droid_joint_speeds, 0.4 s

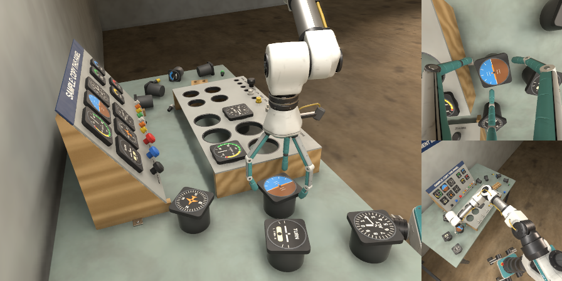R joints 32 80 -59 97 77 -66 20, 424 -576 879, 0 0 -100, 100 -3 0, 108, tips 0 -60 199, 52 30 199, -53 30 199. Torso joints 509. Base. Camera 1049 -498 1392, -79 -31 -53, -32 94 -8

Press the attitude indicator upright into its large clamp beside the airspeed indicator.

[0.06, 0.00, -0.07, -0.01, 0.01, 0.01, 0.00, 0.56, 0.000, 0.052, -0.005, -0.057, -0.035, -0.007, 0.060, -0.036, -0.007, -0.001, 0.000, 0.000, 0.000]
